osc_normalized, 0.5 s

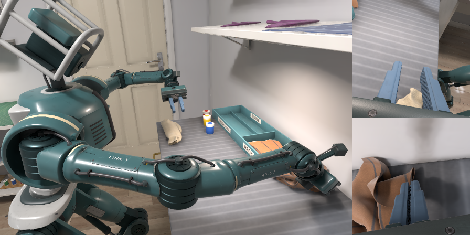R 770 -240 37, 68 24 -69, 20 -97 -14, 2. L 410 189 155, 5 -86 -50, -100 -6 0, 28. Base. Camera 303 -709 498, 10 92 -39, 99 -13 -7

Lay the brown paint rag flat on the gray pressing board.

[-0.123, -0.029, 0.259, -0.065, -0.043, 0.073, 0.99, 0.000, 0.000, 0.000, 0.000, 0.000, 0.000, 0.50, 0.000, 0.000, 0.000]
